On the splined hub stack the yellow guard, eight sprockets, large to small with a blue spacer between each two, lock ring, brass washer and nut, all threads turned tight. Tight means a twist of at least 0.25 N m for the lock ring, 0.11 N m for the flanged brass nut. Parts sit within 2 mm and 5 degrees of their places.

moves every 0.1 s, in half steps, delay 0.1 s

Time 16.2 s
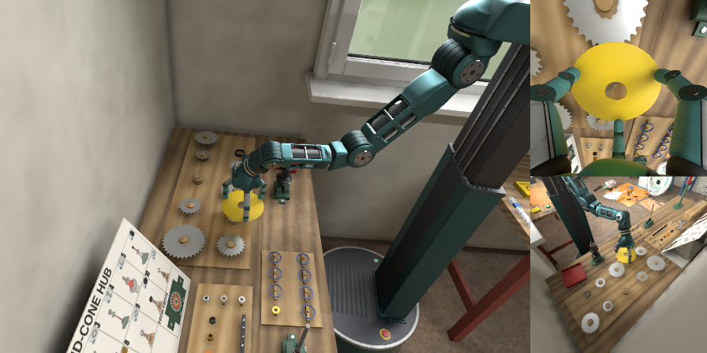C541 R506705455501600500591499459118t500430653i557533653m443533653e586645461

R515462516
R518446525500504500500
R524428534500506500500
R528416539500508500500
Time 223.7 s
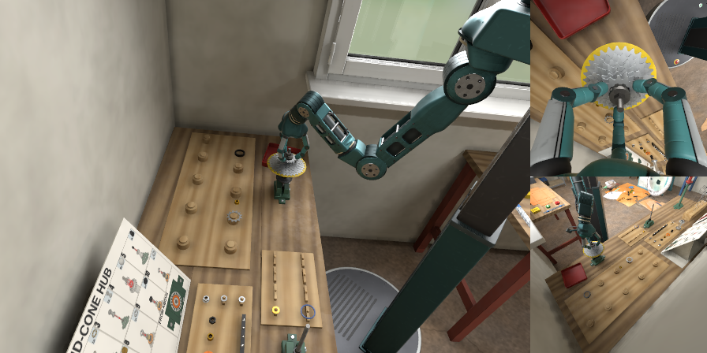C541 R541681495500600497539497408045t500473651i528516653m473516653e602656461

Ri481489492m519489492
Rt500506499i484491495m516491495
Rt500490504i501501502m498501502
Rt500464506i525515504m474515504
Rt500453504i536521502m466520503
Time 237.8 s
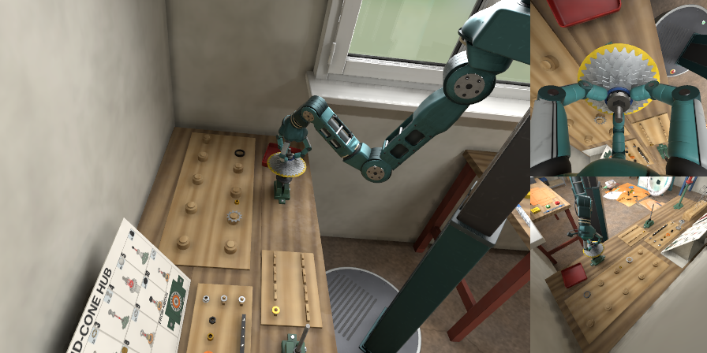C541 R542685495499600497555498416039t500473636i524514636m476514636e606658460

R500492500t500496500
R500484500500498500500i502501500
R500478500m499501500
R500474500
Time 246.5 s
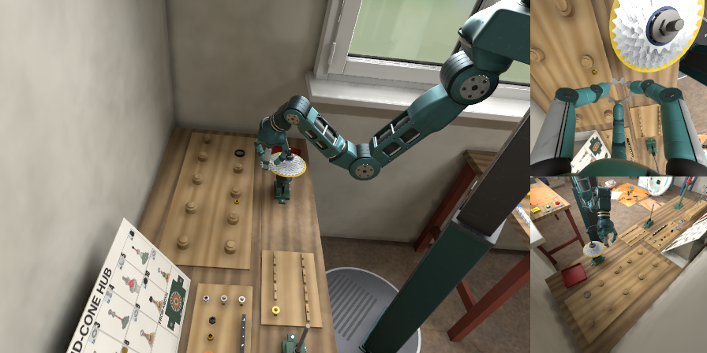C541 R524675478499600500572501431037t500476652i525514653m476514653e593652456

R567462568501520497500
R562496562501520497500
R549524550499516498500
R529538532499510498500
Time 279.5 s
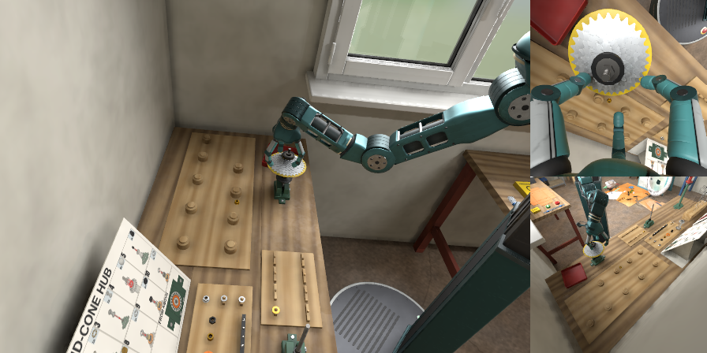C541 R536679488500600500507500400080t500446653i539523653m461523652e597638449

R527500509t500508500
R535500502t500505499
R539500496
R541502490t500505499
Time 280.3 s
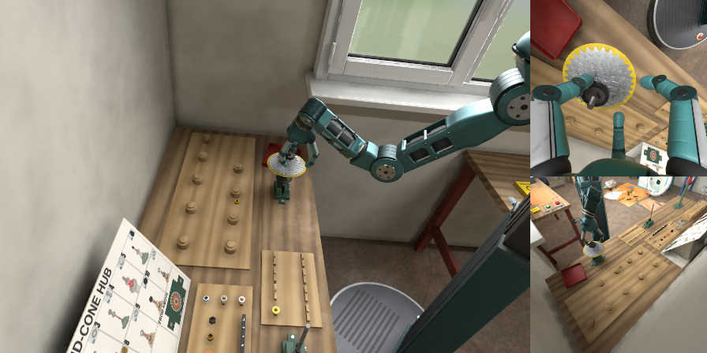C541 R549679486500600501506501400077t500451653i539523653m461523652e607647447

R509500469t500510499
R501500470t500507499
R500500478t500499500
R500500489t500495501
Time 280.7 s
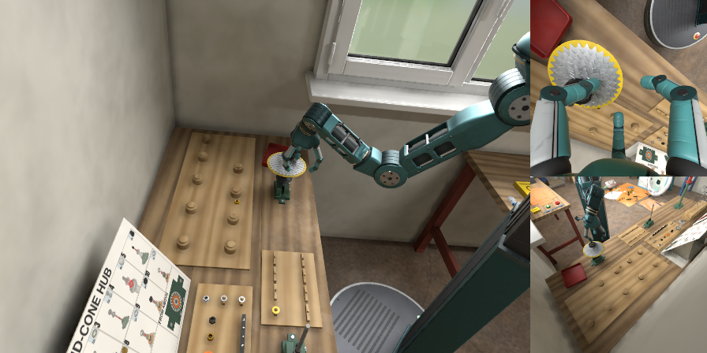C541 R550679481500600501507501400070t500461652i539523653m461523652e609648445

Rt500494501
hold
hold
R487500494
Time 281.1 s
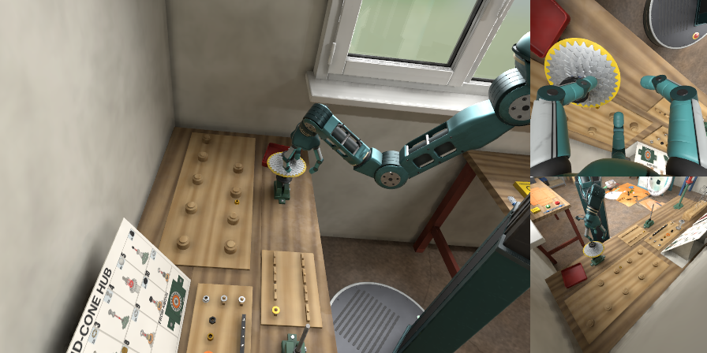C541 R550679480500600500507500400074t500455653i539523653m461523652e609648444

R476500492
R466500496
R458500503
R454500509t500494501
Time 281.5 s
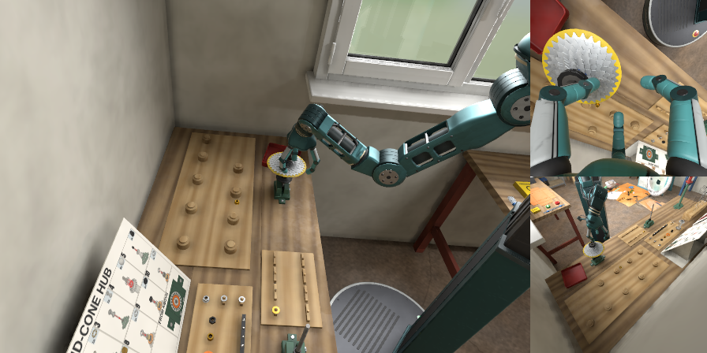C541 R545680478500600500506500400069t500462651i539523653m461523652e605645444

R456500515t500490501
R463500521t500487502
R470498527t500485502
R480498531t500484502
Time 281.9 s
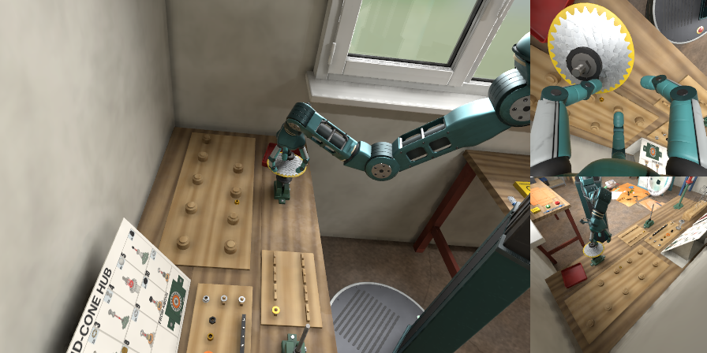C541 R537680480500600500507500400069t500462651i539523653m461523652e600642445

R490500534t500486501
R496500534t500490500
R502500527t500497500
R512500519t500506500
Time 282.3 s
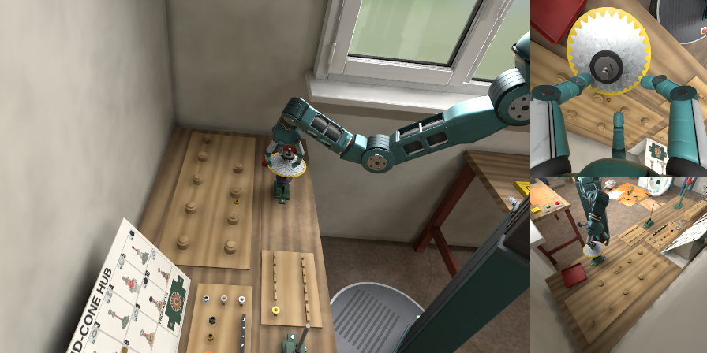C541 R535679487500600500507500400080t500446653i539523653m461523652e597638449

R524500512t500508500
R534500504
R538500498
R540502493t500504500
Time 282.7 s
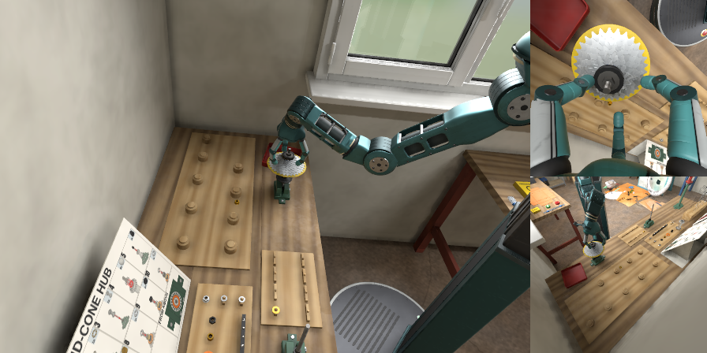C541 R540679489499600501507501400078t500449653i539523653m461523652e601642449

R538502487t500507499
R535502480t500509499
R530502473t500511499
R523502470t500511499
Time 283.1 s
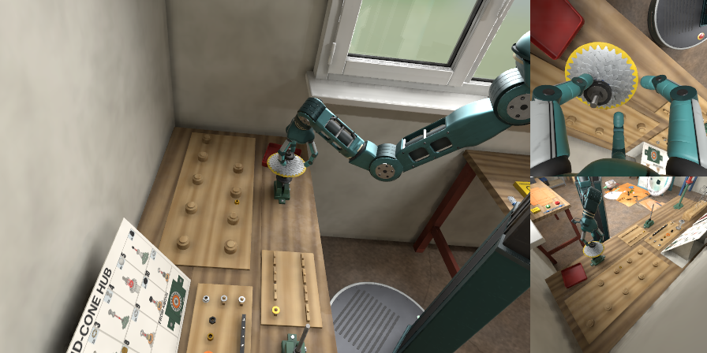C541 R548679487499600501506501400077t500450653i539523653m461523652e607646447

R514502469t500511499
R506500470
R498500473t500504499
R488500479t500497500
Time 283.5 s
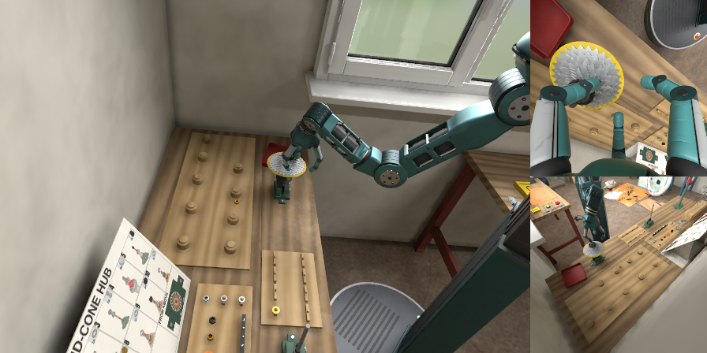C541 R550679481500600501507501400070t500460652i539523653m461523652e609648444

R475500486t500495501
R466500496t500495501
R460500502
R459500510t500493501
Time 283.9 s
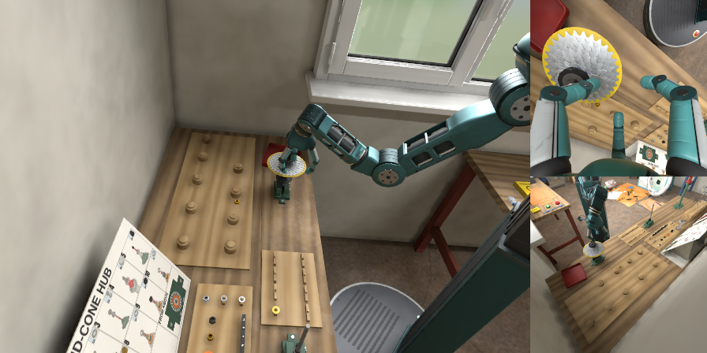C541 R545680478500600500506500400069t500462651i539523653m461523652e604645444

R458500514t500490501
R463500521t500486502
R469500525t500484502
R478498521t500482502
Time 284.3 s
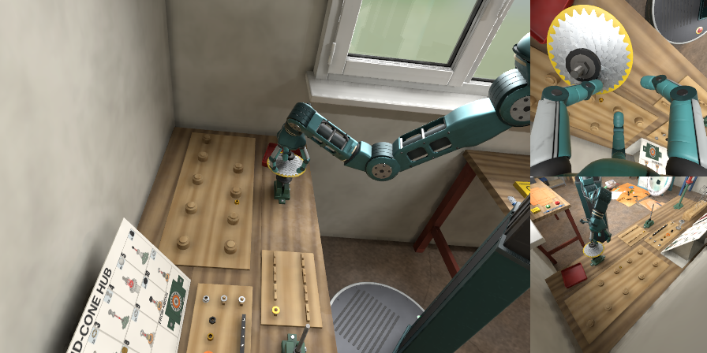C541 R537680480500600500507500400070t500462652i539523653m461523652e599641446

R488500513t500483501
R491500504
R487500501
R489500517t500501500
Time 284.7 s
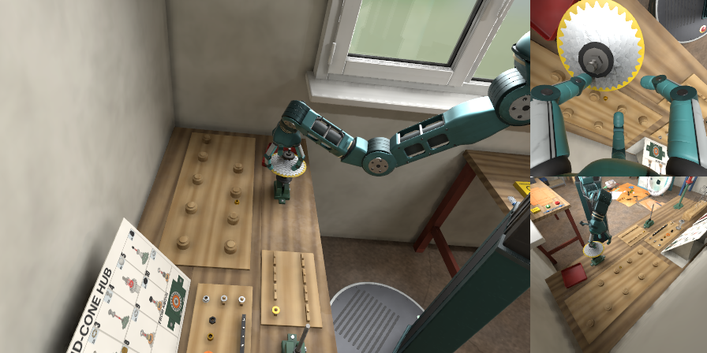C541 R534679482500600500507500400080t500445653i539523653m461523652e597639446

R497500537t500508500
R512498549t500509500
R525498548
R538500543
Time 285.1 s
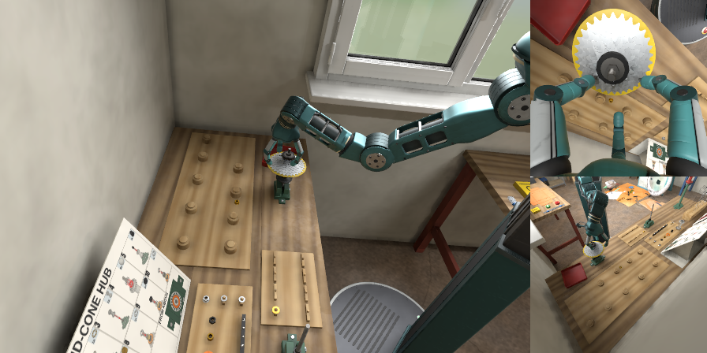C541 R535679489500600500507500400075t500453653i539523653m461523652e596637449

R542500535
R529500521
hold
hold
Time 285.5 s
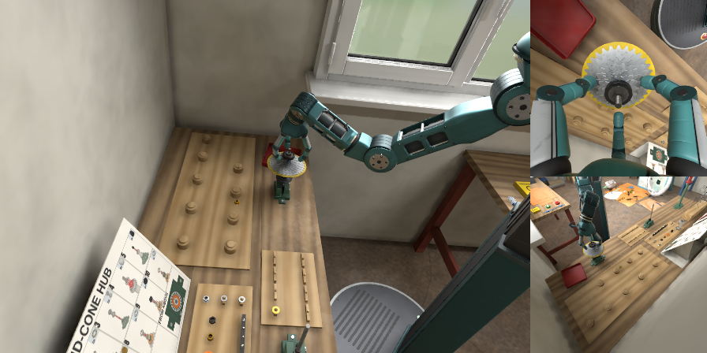C541 R542679495499600500507500400075t500454653i539523653m461523652e601641452

hold
R500502500500486500500t500506494i495497493m506497492
R500504500499470498500t500510489i490494486m511494485
R501506502499464498500t500512485i490494485
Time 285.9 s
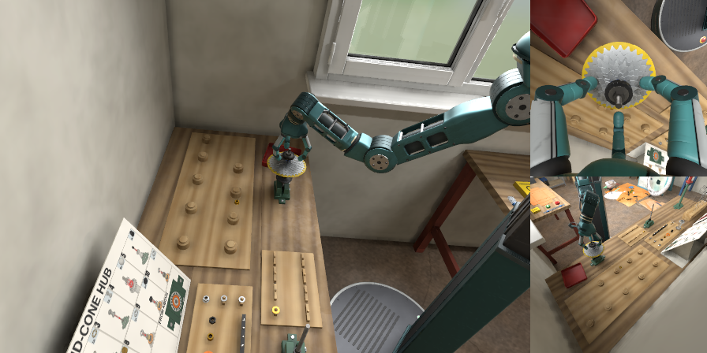C541 R542680495500600500517500401061t500460647i534519646m467519645e602642452

R500508500500462500500t500508495i497498499m503498499
R500510500500462500500t500498501i500500498m500500498
R500512500500462500500t500499500i499500497m501500497
R500512500501464502500t500500496
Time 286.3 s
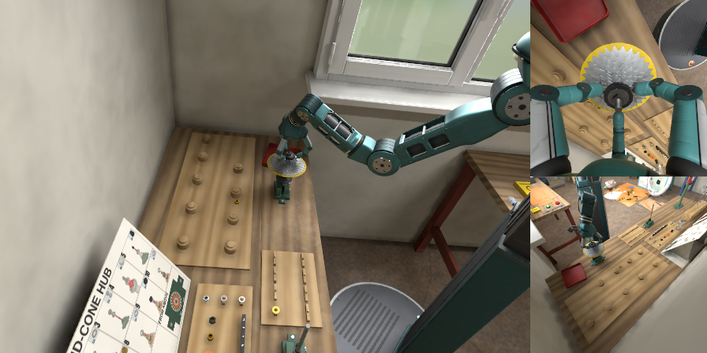C541 R542682495501600500543500409052t500465642i529517640m472516639e606644452

R500514500498464501500t500504496i499499499m501499499
R500508500498464501500t500505497i494497497m506497497
R500502500500462500500t500501499i499500500m501500500
R500500500501462502500t500501500i496497497m504498498
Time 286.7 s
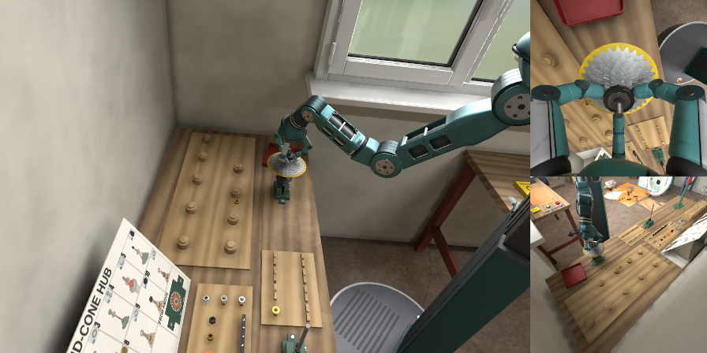C541 R542684495501600500565500424044t500469638i526515637m475515636e609646453

R500500500500466500500t500499499i502501500m497502501
R500500500500478500500i503501500
hold
hold
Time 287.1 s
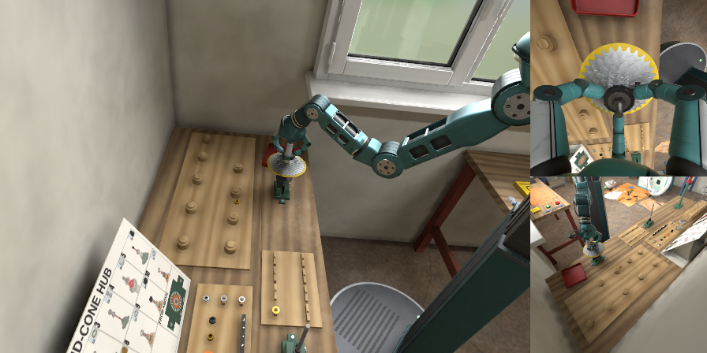C541 R542684495501600501577500436048t500468637i528516636m472516637e610647454

hold
Rt500505500i495497500m505497500
Rt500511500i490494500m510494500
Ri490494500m510494500
Rt500500499i499500499m501500499
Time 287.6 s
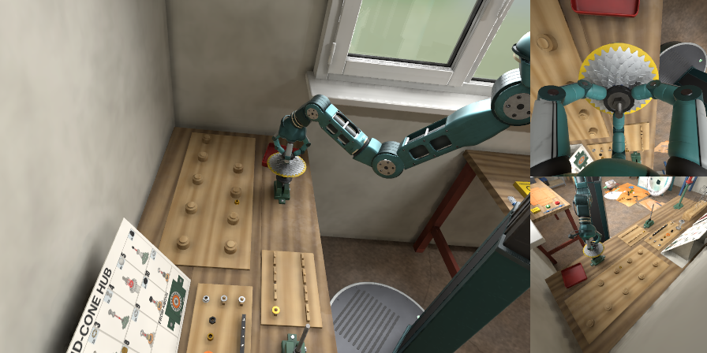C541 R542683495500600501576500436039t500473638i525514638m476514638e610646454

Rt500506495i491495493m508495493
Rt500512491i484491487m516491487
Rt500517489i479488484m521488484
Rt500516491i480488486m520488486
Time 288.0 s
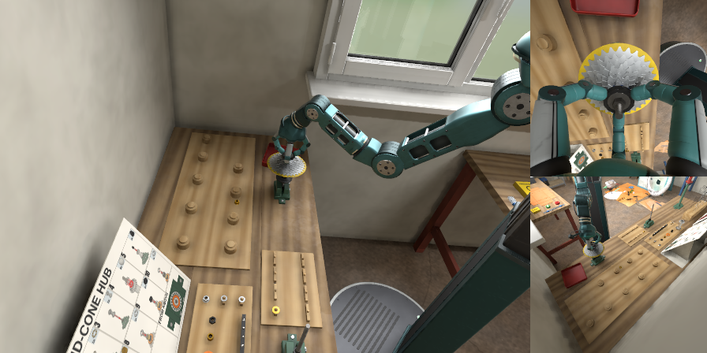C541 R542684495501600500576500436038t500473636i524514635m476514636e610647454

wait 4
R502496499
hold
hold
R502496499500524500500
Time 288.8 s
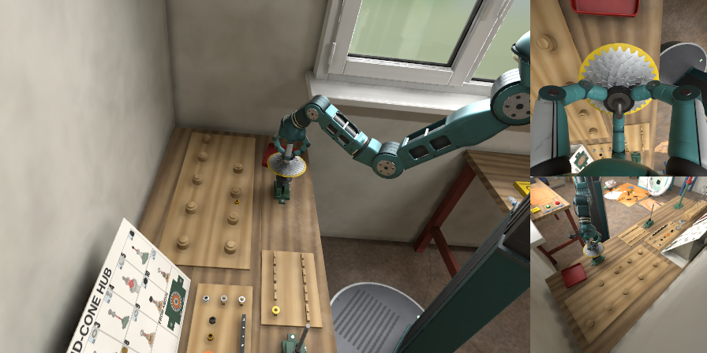C541 R542684495500600501576500435038t500473636i524514636m477514636e610647453

R502496499500548500500
R500496500500560500500
R500496500500562500500
R500496500500562500500
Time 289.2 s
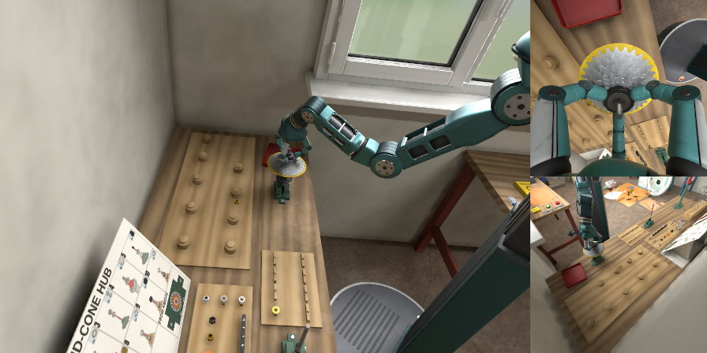C541 R542684495500600500552500415038t500473636i524514635m476514636e608646452

R502496499500562500500
R502496499500562500500
R500496500500562500500
R500496500500562500500
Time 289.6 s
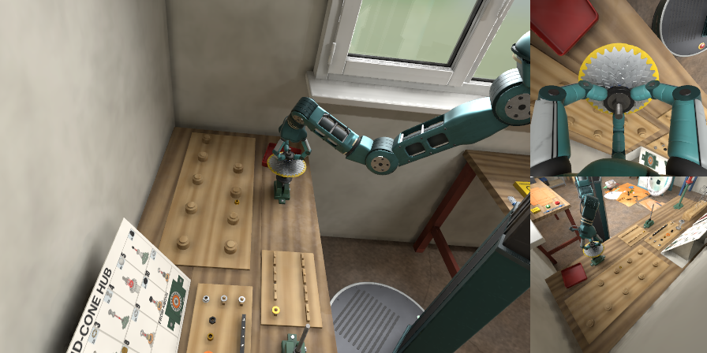C541 R542684495500600500506500400038t500473636i524514635m476514636e602641452

R500496500500562500500
R500496500500562500500
R500496500500560500500
R500496500500548500500
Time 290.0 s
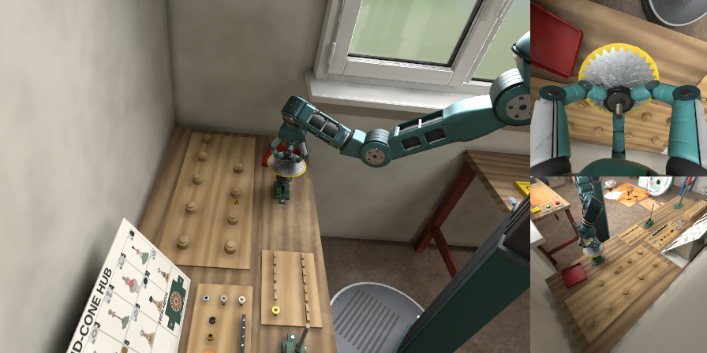C541 R542684495500600500464500407038t500473636i524514636m476514636e596635454

R500496500500532500500
R500496500500524500500
R500496500500522500500
R500496500500522500500
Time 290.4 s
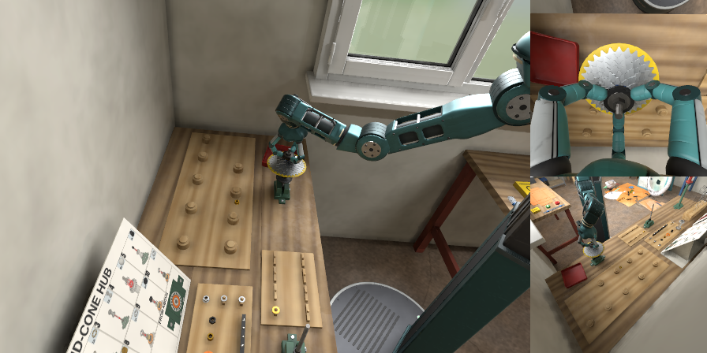C541 R542684495500600500448501414038t500473636i524514636m477514636e594632455

R500496500500522500500
R500496500500524500500
R500500500500496500500
hold
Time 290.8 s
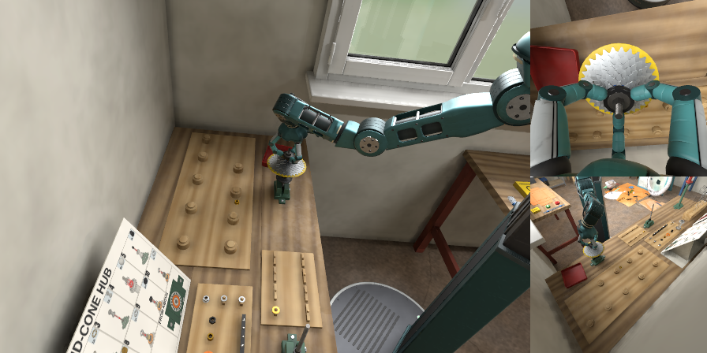C541 R542684495501600500440501420038t500473636i524514636m477513636e592630456

R502498499500492500500
hold
hold
hold
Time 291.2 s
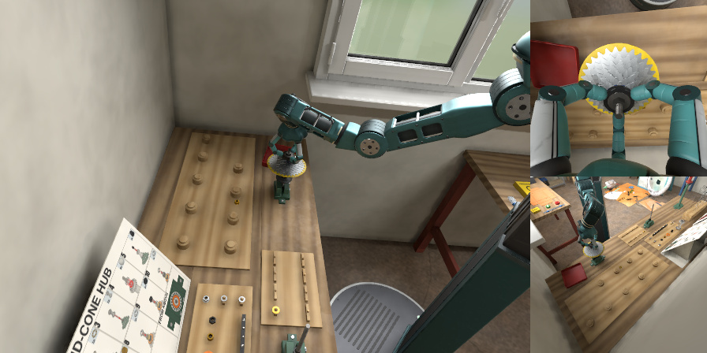C541 R542684495501600500443501418038t500473636i524514636m477513636e592631455

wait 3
R502498499500502500500t500514491i483490489m517490489
Rt500506496i492495496m508496496
Rt500499500i500500501m501500500
R500498500500498500500i501500500m499500500
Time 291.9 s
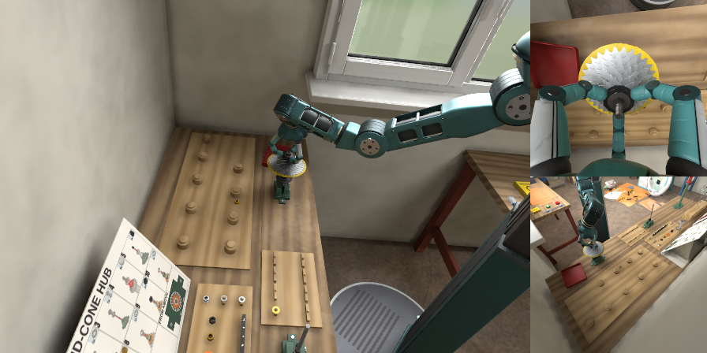C541 R542684495501600500442501418039t500473636i524514636m476514636e592631455

R500498500500500500500t500498500i501501500m499501500
R500498500t500498499i502501499m499501499
R500494500t500497500i503502501m498501500
R500486500500498500500t500497500m498501499
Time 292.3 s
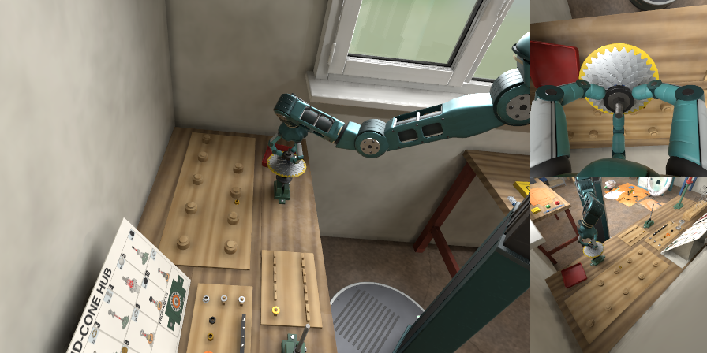C541 R542683495501600500442501418044t500470636i527515636m474515636e592630455

R500476500i501501500m498501500
R502472499
R500480500
hold
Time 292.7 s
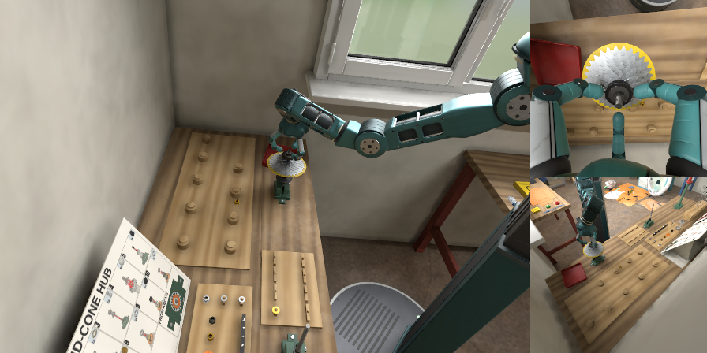C541 R542678495501600500443501418048t500468636i528516636m472516636e592630455

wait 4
R500500500
R500502500
hold
hold
